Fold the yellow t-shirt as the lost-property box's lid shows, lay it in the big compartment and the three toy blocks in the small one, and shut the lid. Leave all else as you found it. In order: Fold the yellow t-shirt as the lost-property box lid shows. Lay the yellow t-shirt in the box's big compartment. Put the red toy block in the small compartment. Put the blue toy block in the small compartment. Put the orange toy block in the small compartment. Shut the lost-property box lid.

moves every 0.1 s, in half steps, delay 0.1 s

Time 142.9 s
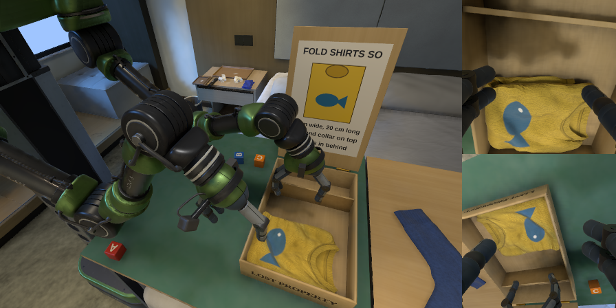C542 R497596310517598504418512557084t500449645i512550647m488550647e419609330 L537623347500600500593500463084t500551645i512450647m488450647e454596402

R497442501e501440498 L497442501e503436499
R499440502e503438499 L497440503e503436499
R499438502e503438499 L497438503e503436499
R499440502e503438499 L498438504e503436499
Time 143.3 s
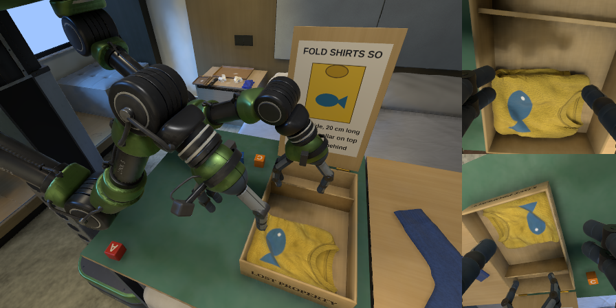C542 R497587309517598504418512557084t500449645i512550647m488550647e419600330 L537614347500600500593500463084t500551645i512450647m488450647e454587402

R497438501e503438499 L499438502e504434500
R497440501e501440498 L499440502e503434499
R497444501e498442499 L497444501e503436499
R497456501e496450500 L497456501e500444500
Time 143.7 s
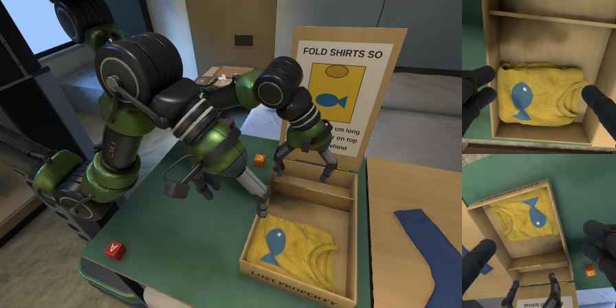C542 R497577309517598504418512557084t500449645i512550647m488550647e419590330 L537604347500600500593500463084t500551645i512450647m488450647e454577402

R497472501 L497472501
hold
hold
hold
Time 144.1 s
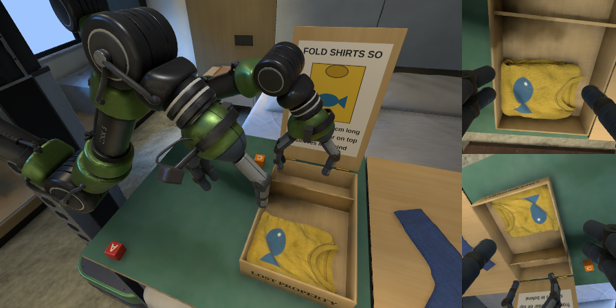C542 R497572309517598504418512557084t500449645i512550647m488550647e418584331 L537599347500600500593500463084t500551645i512450647m488450647e454571402

R488502503500504500500t500501500 L490492507499498497500
R473508506500510500500t500505500i500497500m500497500 L479486513498496495500
R452520509500520500500t500503500 L464480521495492491500
R436528511500526500500t500505500i500496500m500496500 L453474527495490487500
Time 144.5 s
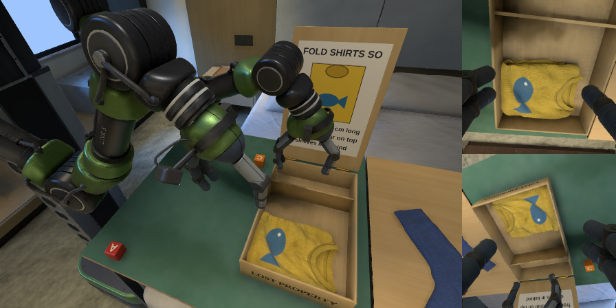C542 R496573310517598504419512558083t500450645i512550647m488550647e418585331 L536598347501600500593499464084t500551645i512450647m488450647e453572402

R419540515500536500500t500513500i500490500m500490500 L438470536492486483500
R405548517503540499500t500505500i500495500m500495500 L430466544491482481500
R395556519503544499500t500503500i500495500m500495500 L424468549490480483500
R389558519503546499500t500505500i500496500m500496500 L423470556490480483500
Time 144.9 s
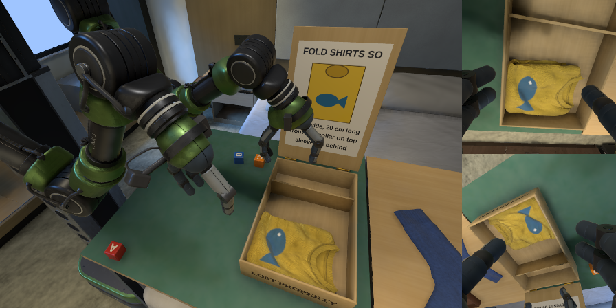C542 R485578311518598502430512571065t500460646i512542647m488542647e410593334 L528594352510599496595489470084t500551645i512450647m488450647e446583405

R388560516503548497500t500511498i500492499m500492499 L422472557489478484500
R388562516503548497500t500503500i500495500m500495500 L423474560489478484500
R388564516503548497500t500503500i500496500m500496500 L423476560489478484500
R388566516503546497500t500497501i500499500m500500501 L424478563489478486500
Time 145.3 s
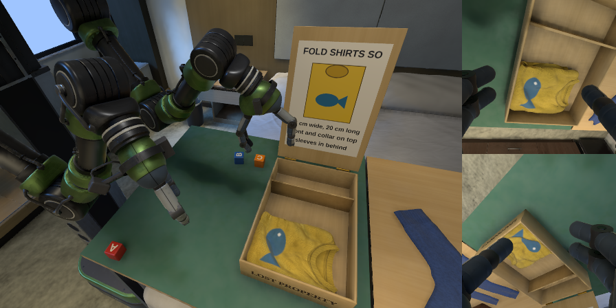C542 R468588314520598499451511586053t500466645i512537646m488536646e397604339 L517590360520598492596479482084t500551645i512450647m488450647e437594410

R388568516502546495500 L424480563489478486500
R387570518504546495500 L424480563488476488500
R389572519504546495500 L424482563488476488500
R389574519504546495500m500500499 L426484563487476490500
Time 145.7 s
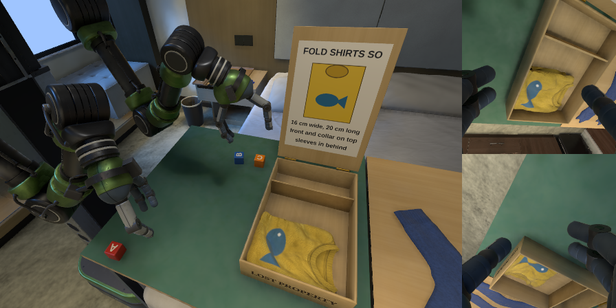C542 R450599316522597495475511596055t500464646i512535646m488536647e379613343 L505586370529595488595470496084t500551645i512450647m488450647e428602415

R390574521506544496500 L435488559489480491500
R391574524506544496500 L442490553490482493500
R392574527506542496500 L450492544492484494500
R396578528506542496500 L460496537493486497500
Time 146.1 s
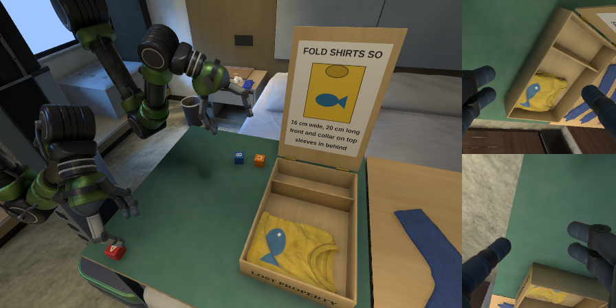C542 R433611319524597493499508600055t500463646i512535646m488536646e358618347 L494584379536592486593465509084t500551645i512450647m488450647e420608421

R403586527506538496500 L467498529495490498500
R417594524507534499500 L475498522496492498500
R439598519506526501500
R459594513505518502500 L492498508
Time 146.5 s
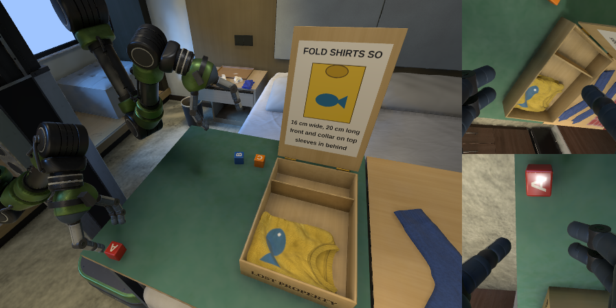C542 R418624323524597491521504598055t500463646i512535646m488536646e336618349 L489584384539591485592463516084t500551645i512450647m488450647e416611424

R479584508
R489570504
R495556502502502501500
R497542501
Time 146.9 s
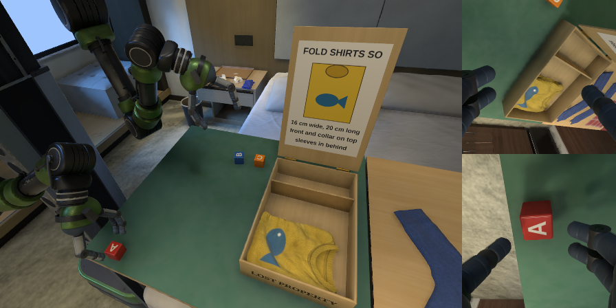C542 R413638324522597491528502596055t500463646i512535646m488536646e325616349 L488584385539591485591463517084t500551645i512450647m488450647e415611424

R497526501
L497498501
R499504502
hold
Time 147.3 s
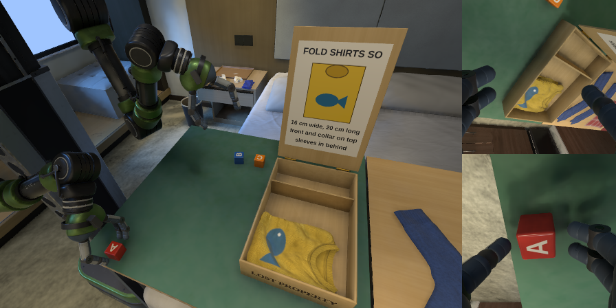C542 R412644324522597492529502596055t500463646i512535646m488536646e323616349 L488584385539591485591463517084t500551645i512450647m488450647e415611424

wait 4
R500498500
R502498501
hold
hold
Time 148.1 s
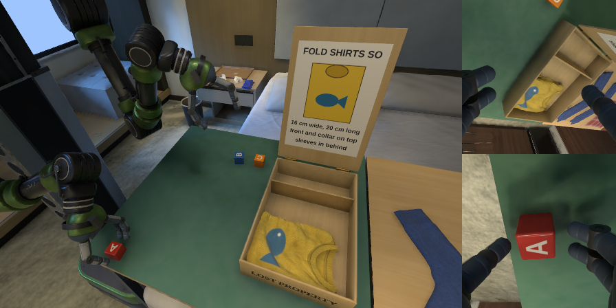C542 R413644324522597492529502596055t500463646i512535646m488536646e323616349 L488584385539591485591463517084t500551645i512450647m488450647e415611424

hold
R496502500t500502500i500498500m500497500
R492502499500502500500t500505499i500497500
Rt500503500
Rt500510500i500490500m500490500
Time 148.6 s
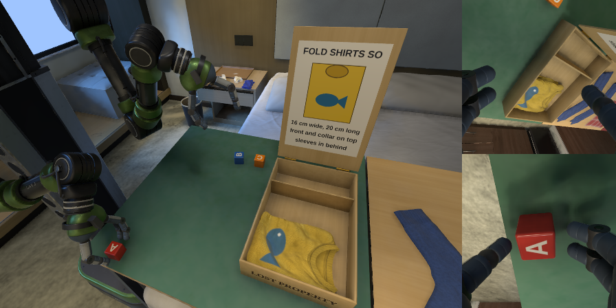C542 R413644324522597492529502596052t500465645i512534646m488535646e323616349 L488584385539591485591463517084t500551645i512450647m488450647e415611424

Rt500511500i500488500m500488500
R497500501t500511500i500488500m500488500
Rt500506498i500496499m500496499
Rt500513495i500491497m500491497
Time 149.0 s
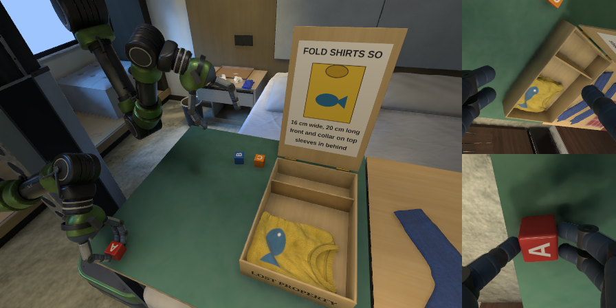C542 R412644324522597491530502595032t500475645i512524647m488525646e323615349 L488584385539591485591463517084t500551645i512450647m488450647e415611424

Rt500521491i500484494m500485495
Rt500521492i500483495m500483495
Rt500521492i500482494m500482494
hold
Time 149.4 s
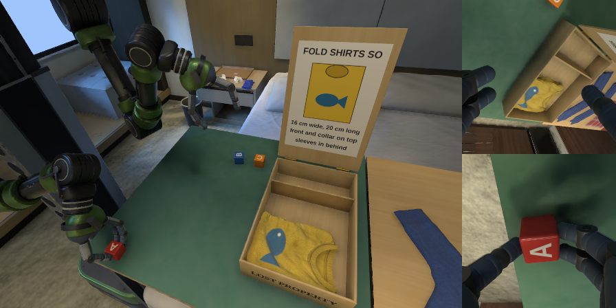C542 R412644324522597492530502595029t500478644i512524646m488524646e322615349 L488584385539591485591463517084t500551645i512450647m488450647e415611424

hold
R500484500498498499500
R503468499496496498500
R509442495496490498500
R517424490495484498500
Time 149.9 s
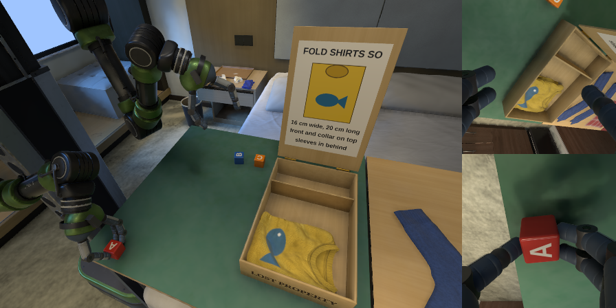C542 R412642324523597491528502596029t500478644i512524646m488524646e323616349 L488584385539591485591463517084t500551645i512450647m488450647e415611424

R535416476496474498500
R553416460498464499500
R571426444500456500500
R582438433499452502500
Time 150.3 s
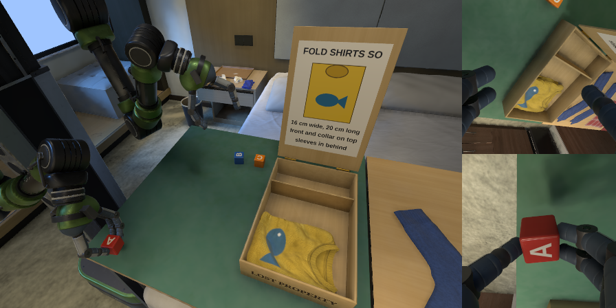C542 R418629320524597493514503599029t500478644i512524646m488524646e330617350 L488584385539591485591463517084t500551645i512450647m488450647e415611424

R587452427499452502500
R590462426500452500500
R589470428502452501500
R589476428502450501500
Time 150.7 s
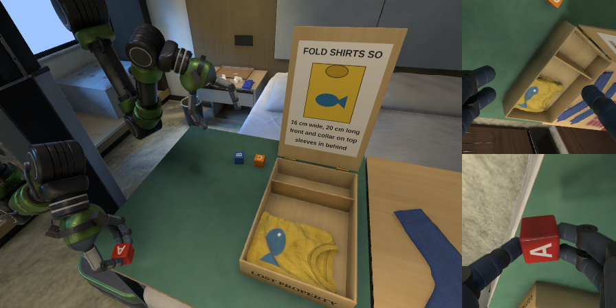C542 R432622309524597500488503599029t500478644i512524646m488524646e348619348 L488584385539591485591463517084t500551645i512450647m488450647e415611424

R591480429502450501500
R591484429502450501500
R593486428503452499500t500519493i500481494
R591488429503452499500
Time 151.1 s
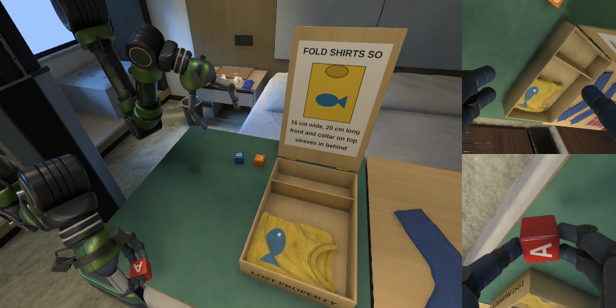C542 R447619298521597508461501592029t500478644i512524646m488524646e364617340 L488584385539591485591463517084t500551645i512450647m488450647e415611424

R586490433503456499500
R576492442502462501500
R563494451502468501500
R553496460502474501500
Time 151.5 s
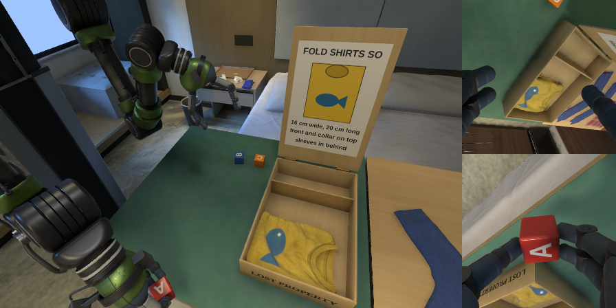C542 R461618287518597515441499580029t500478644i512524646m488524646e377612331 L488584384539591485591463517084t500551645i512450647m488450647e415611424

R542496470503480499500
R531498479501484498500
R519498487
hold
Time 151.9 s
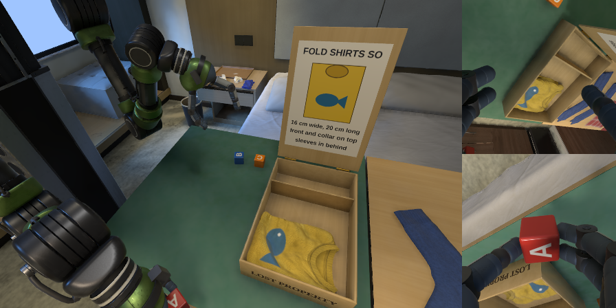C542 R467618282516597518432498573029t500478644i512524646m488524646e384608325 L488584384539591485591463517084t500551645i512450647m488450647e415611424

hold
hold
hold
B500503504
B500512517
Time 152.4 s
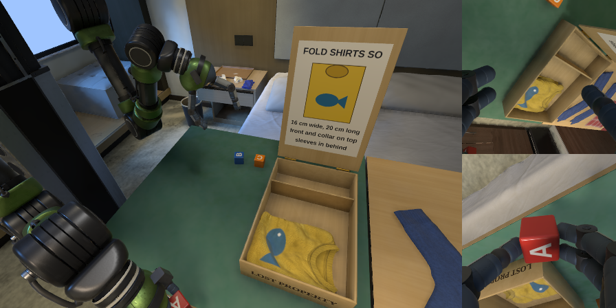C542 R468618282516597518431498572029t500478644i512524646m488524646e385608324 L488584385539591485591463517084t500551645i512450647m488450647e415611424

B500525534
B499538551
B498547562
B498551568
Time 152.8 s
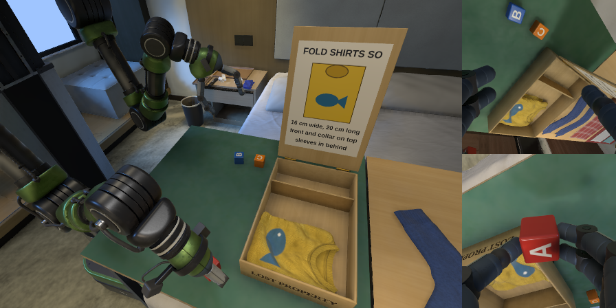C542 R485618305514597520423498564029t500478644i512524646m488524646e395608336 L493584410541591490589463527084t500551645i512450647m488450647e417611438

B498550568
B498545562
B498537551
B499525535
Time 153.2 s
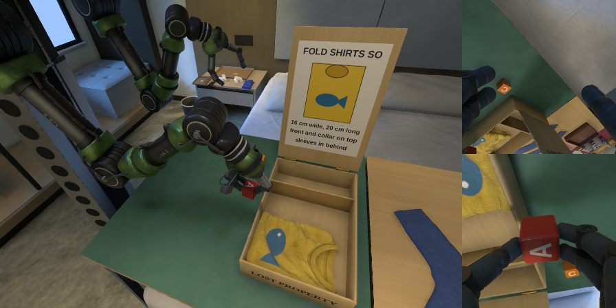C542 R507617353510597522413498549029t500478644i512524646m488524646e413608365 L496584457542591496582464543084t500551645i512450647m488450647e415611470

B500511516
R497502492502500501500
R498502490
hold
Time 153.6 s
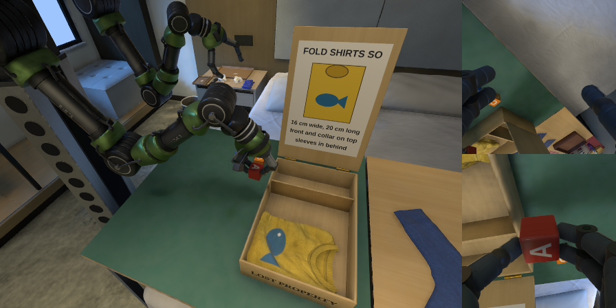C542 R511618364509597522411498545029t500478644i512524646m488524646e418608376 L495584467542591498580464547084t500551645i512450647m488450647e414611480

hold
hold
hold
hold
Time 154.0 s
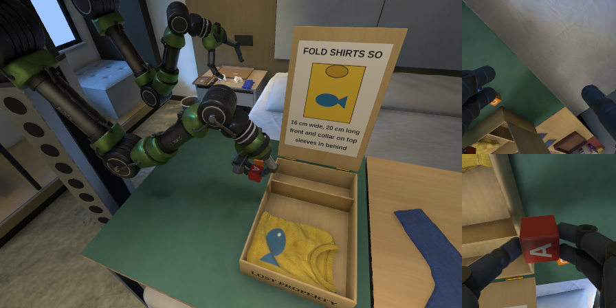C542 R511618363509597523411498545029t500478644i512524646m488524646e418608375 L495584467542591499580463547084t500551645i512450647m488450647e414611479

hold
hold
hold
hold
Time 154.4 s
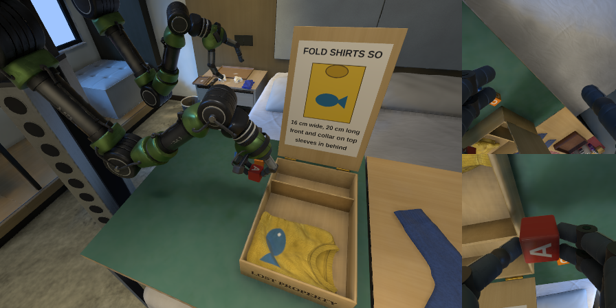C542 R511618363509597523411497545029t500478644i512524646m488524646e418608375 L495584466542591499580463547084t500551645i512450647m488450647e414611480

R508498506500498500500
R519498511500496500500
R536498518500492500500
R551498523500490500500
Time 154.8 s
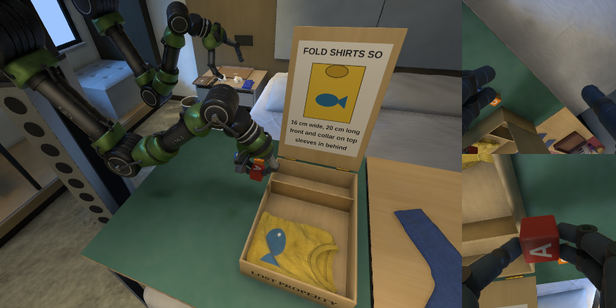C542 R513618364508597523410497544029t500478644i512524646m488524646e419607375 L495584467542591499580463547084t500551645i512450647m488450647e414611480

R566500529499488502500t500518494i500481493m500482494
R578500532499488502500
R586504534
R588508533500494500500
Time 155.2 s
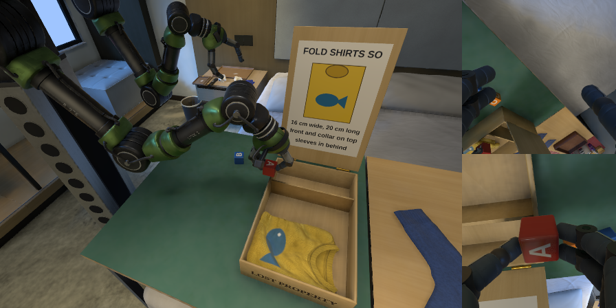C542 R523618368506597523408496538029t500477644i512523646m488524646e426603376 L495584467542591499580463547084t500551645i512450647m488450647e414611480

R587518530
R581530529
R566550523
R552566516
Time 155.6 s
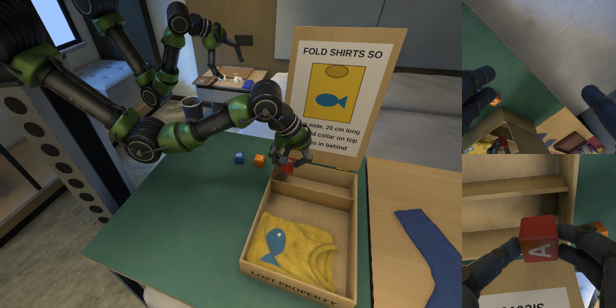C542 R537622373505597523407496536029t500477644i512523646m488524646e436596377 L495584467542591499580463547084t500551645i512450647m488450647e414611480

R531574509
R516572503
R504562500
R500552500
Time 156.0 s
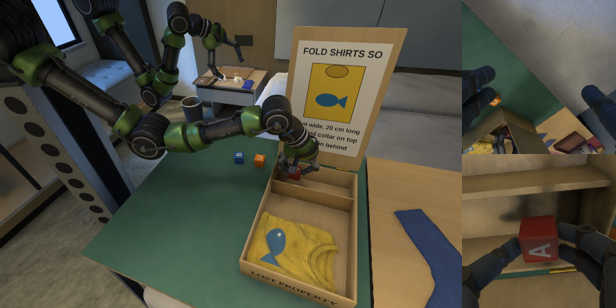C542 R543633375505597523407496536029t500477644i512523646m488524646e439594378 L495584467542591499580463547084t500551645i512450647m488450647e414611480

R497542501
R497534501
R497526501
R497518501t500515496i500486496m500487496
